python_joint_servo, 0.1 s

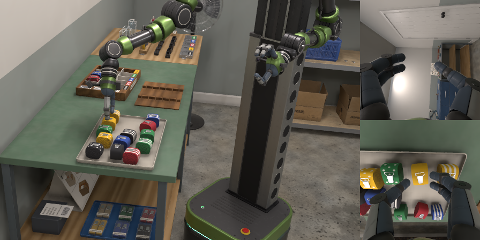R joints 8 34 43 36 -55 116, 698 -252 77, -1 -1 -100, -75 -67 1, 39, tips 0 -29 145, 12 28 147, -12 27 146. L joints 3 -41 136 2 -35 -10, 441 221 349, 99 -6 16, 17 11 -98, 55, tips 0 37 135, 12 -35 135, -12 -36 136. Torso joints 817. Base. Camera 1756 951 845, -70 -56 -44, -65 76 7
right.servo_j([0.134, 0.601, 0.757, 0.622, -0.965, 2.019])
right.gripper.move(0.039)
right.move_thumb(0.000, -0.029, 0.145)
right.move_index(0.012, 0.028, 0.147)
right.move_middle(-0.012, 0.027, 0.146)
left.servo_j([0.046, -0.713, 2.369, 0.029, -0.615, -0.167])
left.gripper.move(0.055)
left.move_thumb(0.000, 0.037, 0.135)
left.move_index(0.012, -0.035, 0.135)
left.move_middle(-0.012, -0.036, 0.136)
torso.move(0.817)
base.move(0.000, 0.000, 0.000)

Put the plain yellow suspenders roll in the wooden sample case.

right.servo_j([0.134, 0.627, 0.663, 0.652, -0.910, 1.968])
right.gripper.move(0.045)
right.move_thumb(0.000, -0.032, 0.145)
right.move_index(0.012, 0.031, 0.147)
right.move_middle(-0.012, 0.031, 0.146)
left.move_thumb(0.000, 0.037, 0.134)
left.move_index(0.012, -0.036, 0.136)
